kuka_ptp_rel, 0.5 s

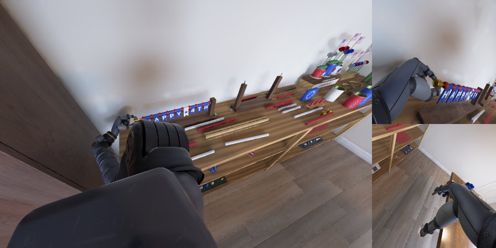R joints 72 48 -49 121 -121 102 -124, 511 -201 1177, 0 0 -100, 100 0 0, 96, tips 15 -12 123, 21 106 124, 4 106 125, -13 107 122, -28 104 102. L joints -29 10 109 63 127 -78 -39, -28 676 975, 99 9 -14, 1 -87 -50, 8, tips 15 -31 124, 16 -63 125, 6 -44 63, -10 -42 56, -22 -41 51. Torso joints 775. Base. Head 70 46. Camera 78 76 1488, 24 65 -72, 94 -34 0

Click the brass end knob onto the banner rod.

L: PTP_REL {A1 1.62, A2 -0.78, A3 -0.97, A4 2.95, A5 -1.01, A6 1.97, A7 0.69}
L: GRIP(0.0)
